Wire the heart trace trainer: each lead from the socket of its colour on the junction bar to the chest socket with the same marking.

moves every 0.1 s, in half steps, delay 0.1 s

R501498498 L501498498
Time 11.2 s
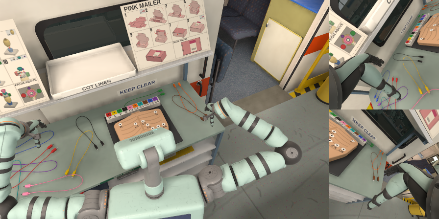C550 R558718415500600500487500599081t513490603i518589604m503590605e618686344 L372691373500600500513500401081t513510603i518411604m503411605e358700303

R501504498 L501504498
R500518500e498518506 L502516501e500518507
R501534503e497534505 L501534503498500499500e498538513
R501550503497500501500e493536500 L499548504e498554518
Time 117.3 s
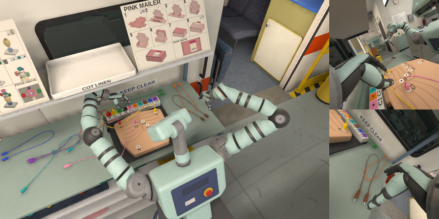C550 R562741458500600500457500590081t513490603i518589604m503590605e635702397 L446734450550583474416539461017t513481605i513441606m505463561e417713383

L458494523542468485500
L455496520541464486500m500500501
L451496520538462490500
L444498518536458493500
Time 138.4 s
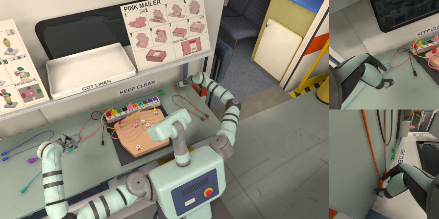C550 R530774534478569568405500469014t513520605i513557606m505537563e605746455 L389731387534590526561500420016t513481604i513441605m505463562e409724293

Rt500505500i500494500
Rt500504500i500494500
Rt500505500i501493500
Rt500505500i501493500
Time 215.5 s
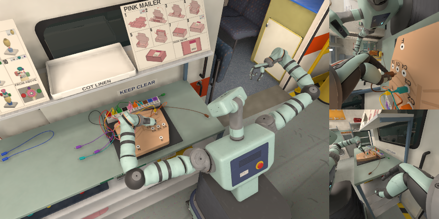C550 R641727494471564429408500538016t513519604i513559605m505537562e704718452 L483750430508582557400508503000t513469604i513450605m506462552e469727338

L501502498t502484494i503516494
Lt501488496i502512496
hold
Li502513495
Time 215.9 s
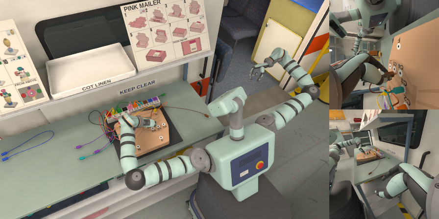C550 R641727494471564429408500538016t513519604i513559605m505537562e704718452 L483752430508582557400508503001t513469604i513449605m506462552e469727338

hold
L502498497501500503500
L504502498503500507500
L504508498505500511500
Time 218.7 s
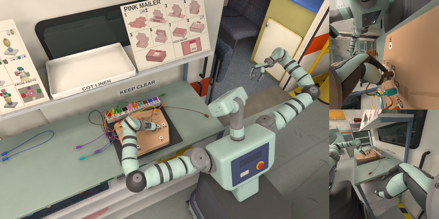C550 R642727493471564429408500538016t513519604i513559605m505537562e704718452 L483758430503581559400502503000t513468604i513450605m506462552e470728336

L494502501t503480491i504521491
L494496501t500501500i500501500
L497496501i500499500
L498494499t500502500
L498486489t500502500i500500499
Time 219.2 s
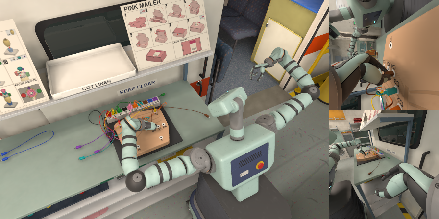C550 R641727494471564429408500538016t513519604i513559605m505537562e704718452 L483758430504581559400502503002t513469604i513447606m506462552e470728336

L497474479t500503500i500499499
L498448467t500511500i500493499m500501504
L499426458i500492500m500501503
L500418457i500495500m500500505
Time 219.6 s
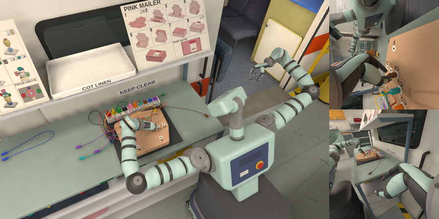C550 R641727494471564429408500538016t513519604i513559605m505537562e704718452 L482752426503581559400502503007t513473604i513444605m506462553e471729334

L500418461i500500501m500500505e499502502
L497422472i500502500m500500505e495498511
L499434480m500500504e495486514
L502454489m500501503e497484512
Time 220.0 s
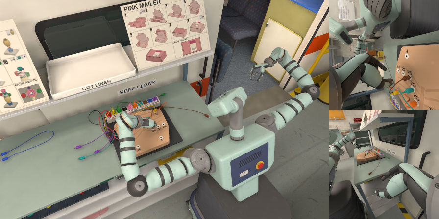C550 R641727493471564429408500538016t513519604i513559605m505537562e704718452 L482735418503581559400502503016t513480604i513440605m506463559e472730332

L501472496m500500502e498484511
hold
L501496498
hold
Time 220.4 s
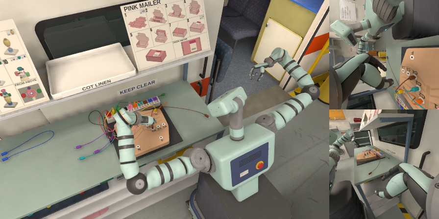C550 R641727494471564429407500538016t513519604i513559605m505537562e704718452 L482728417503581559400502503016t513481604i513441605m506463562e471728333

hold
hold
B500505500
B500513500
B500522500
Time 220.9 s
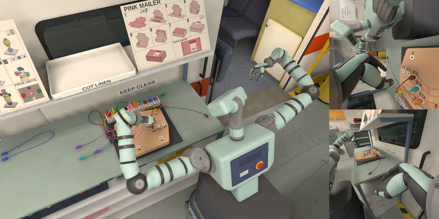C550 R641727493471564429408500538016t513519604i513559605m505537562e703718452 L481728416503581558400502503016t513481604i513441605m506463562e471728333

B500531500
B500539500
B500547500
B500553500
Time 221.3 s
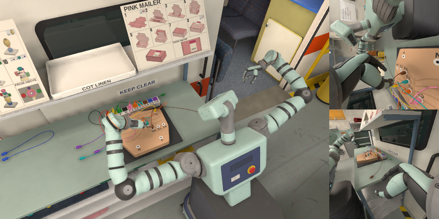C550 R624727486471564429407500538016t513519604i513559605m505537562e687718444 L465728409503581559400502503016t513481604i513441605m506463562e454728325

B500559500
B500563501
B500566501
B500568500
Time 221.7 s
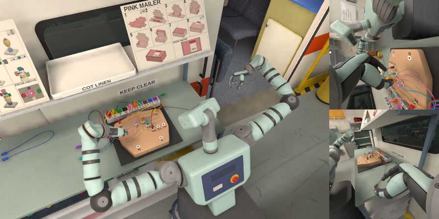C550 R603727475471564429407500538016t513519604i513559605m505537562e669718435 L443728398503581559400502503016t513481604i513441605m506463562e436728316

B500569500
B500568500
B500566501
B500563501
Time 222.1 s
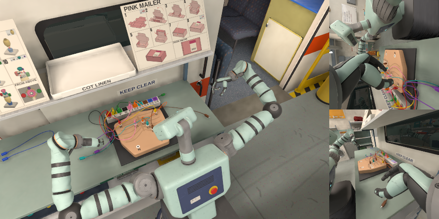C550 R575727462471564429407500538016t513519604i513559605m505537562e642718422 L416728385503581559400502503016t513481604i513441605m506463562e409728303

B500558500
B500553500
B500546500
B500539500
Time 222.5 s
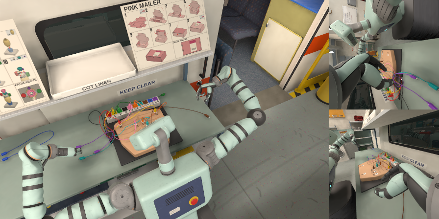C550 R552726451471565429407500538016t513519604i513559605m505537562e618718411 L393729374503581559400502503016t513481604i513441605m506463562e386728292

B500531500
B500522500
B500513500
hold
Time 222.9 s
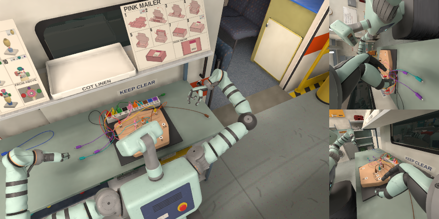C550 R541726446471565429407500538016t513519604i513559605m505537562e604718405 L382729369503581559400502503016t513481604i513441605m506463562e372728286

hold
L501492513509500494500 B500500500
L494492527520498485500
L481490543532494478500
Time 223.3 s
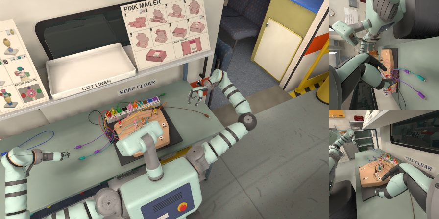C550 R542727446471564429407500538016t513519604i513559605m505537562e604718405 L382727371506578562400505503016t513481604i513441605m506463562e372728285

L472486556541490472500
L461484565542482470500
L450484567539474471500
L438486564533466472500
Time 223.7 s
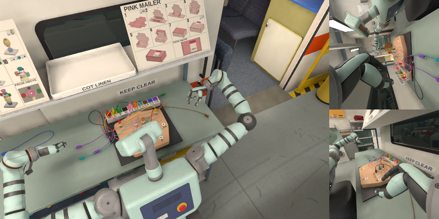C550 R541727446471564429407500538016t513519604i513559605m505537562e604718405 L375725385512556582403526497016t513481604i513441605m506463562e371728286

L427490562530460474500
L418496558526454476500e492502516
L410502555520450477500e492500519
L406506550513448480500
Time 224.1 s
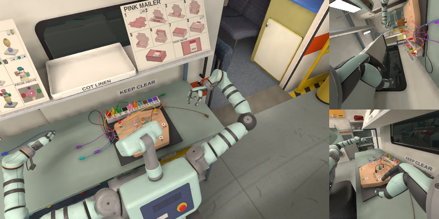C550 R541727446471564429407500538016t513519604i513559605m505537562e604718405 L357723399495537593414546477016t513481604i513441605m506463562e370728289

L403512543508446481500
L401516537503446485500
L401522532499444487500
L402526523495444487500
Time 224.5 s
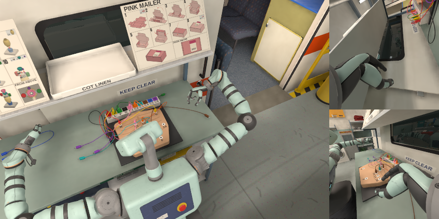C550 R541727446471564429407500538016t513519604i513559605m505537562e604718405 L335727408464536586436558449016t513481604i513441605m506463562e369726294

L404528517491444489500
L408530511485446490500
L415530505482446490500
L419532498481446489500e490492547
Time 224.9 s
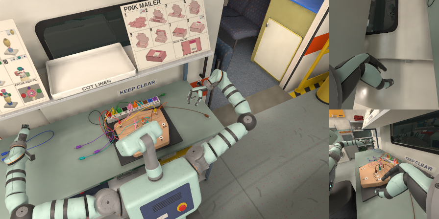C550 R541727446471564429407500538016t513519604i513559605m505537562e604718405 L313735412437547562467556424016t513481604i513441605m506463562e367723301

L425536493478448490500e489502548
L431536487473452489500e493496553
L437534482473452489500
L447530479471452490500
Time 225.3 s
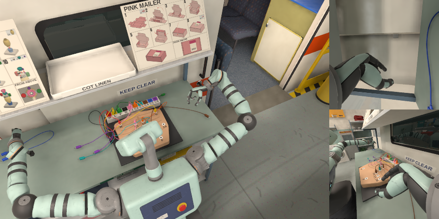C550 R541727446471564429407500538016t513519604i513559605m505537562e604718404 L296744409425560527502543410016t513481604i513441605m506463562e365722310

L454530476467454488500
L463528473466458487500
L472532469466460487500
L478540468469464489500
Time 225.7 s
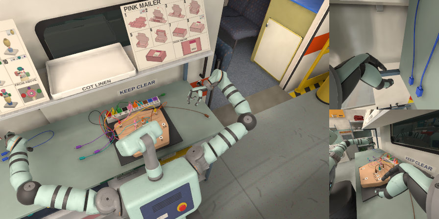C550 R541727446471564429407500538016t513519604i513559605m505537562e604718404 L286754401430569482539515409016t513481604i513441605m506463562e365720326

L482548469475472490500
L488538478483482493500
L493522488491492496500
L497508493
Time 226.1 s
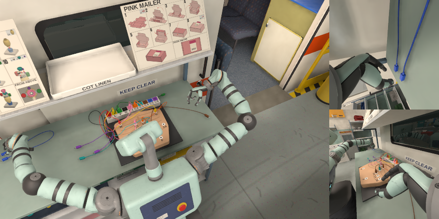C550 R541727446471564429407500538016t513519604i513559605m505537562e604718404 L283762396438569463552501414016t513481604i513441605m506463562e366722333

L502500497500498500500
hold
hold
hold
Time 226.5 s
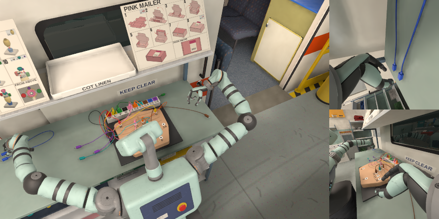C550 R541727446471564429407500538016t513519604i513559605m505537562e604718404 L283763395439569462553500415016t513481604i513441605m506463562e366722334

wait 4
L492528490500502500500
L481556482
L481552485
L488530489
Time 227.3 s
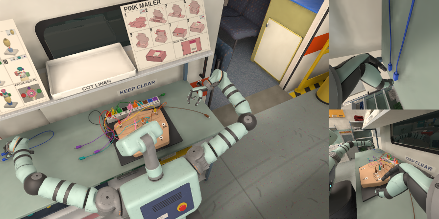C550 R541727446471564429407500538016t513519604i513559605m505537562e604718404 L280771393438569462552500415016t513481604i513441605m506463562e365726334

L497510493
hold
hold
hold
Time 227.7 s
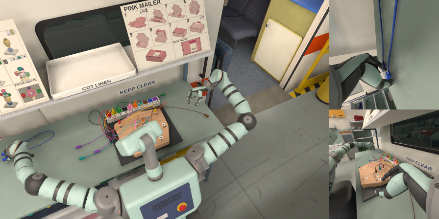C550 R541727446471564429407500538016t513519604i513559605m505537562e604718404 L279773393438569462552500415016t513481604i513441605m506463562e365727334

Lt500499500i500502500
Lt500497500i500504500
hold
Lt500497500i500504500
Lt500497500i500504500
Li500504500
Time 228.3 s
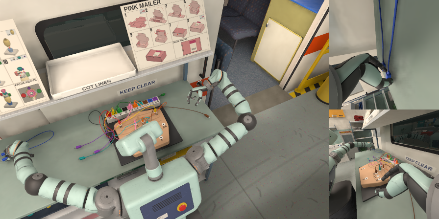C550 R541727446471564429407500538016t513519604i513559605m505537562e604718404 L279773393438569462552500415012t513478604i513444605m506463562e365727334

Lt499497500i500504500
Li500504500
Lt500497500i501504500
Lt500497500i500505500
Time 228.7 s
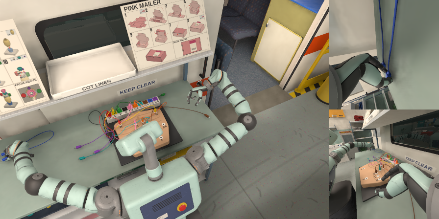C550 R541727446471564429407500538016t513519604i513559605m505537562e604718404 L279773393438569462552500415007t513475604i513449605m506463562e365727334

Li500505500
Li501504498
Lt501488497i502512495m500500498
Lt503480492i504519490m500500497
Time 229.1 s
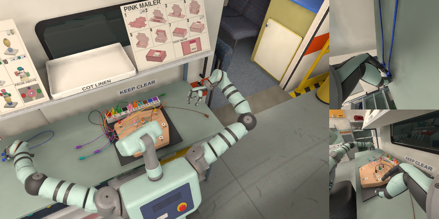C550 R541727446471564429407500538016t513519604i513559605m505537562e604718404 L279773393438569462552500415004t512474604i513452606m506463562e365727334

Lt503478491i504519491
Lt503478491i504520491m500500497
Lm500500497
hold
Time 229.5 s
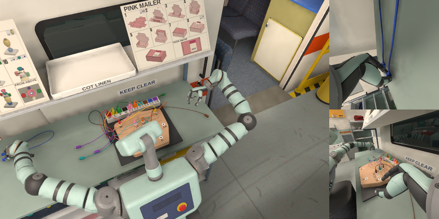C550 R541727446471564429407500538016t513519604i513559605m505537562e604718404 L279773393438569462552500415002t513472604i513453605m506463559e365727334

Li504521490m500500497
L502494497
L504472498503502499500
L506442499505502496500m500500498e504480498
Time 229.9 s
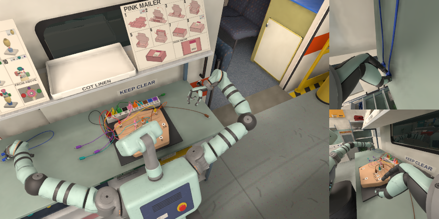C550 R541727446471564429407500538016t513519604i513559605m505537562e604718404 L279773393438569462552500415002t513472604i514453605m506463556e365727334

L516408498511506491500e508468484
L532384500519510486500e506464470
L560390504525512481500m500499498e504466455
L583406510528514476500
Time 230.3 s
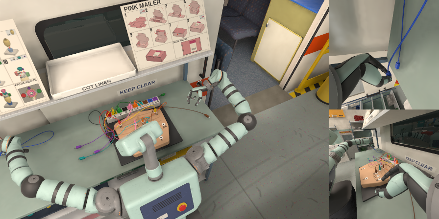C550 R541727446471564429407500538016t513519604i513559605m505537562e604718404 L282756393442576472548504412002t513472604i514453605m506463554e366720329

L602430513528514473500
L617454516523514472500
L622472519520512475500
L625482522517510475500
